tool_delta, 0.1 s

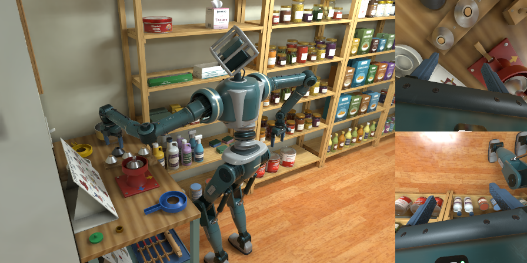R 560 995 1827, 0 100 -1, -72 0 -69, 110. L -460 810 1456, 6 100 7, 89 -2 -45, 88. Base. Camera 1751, 0 45 89, 100 0 0

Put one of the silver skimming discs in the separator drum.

R500500500 L512459522500493506500 B500500500
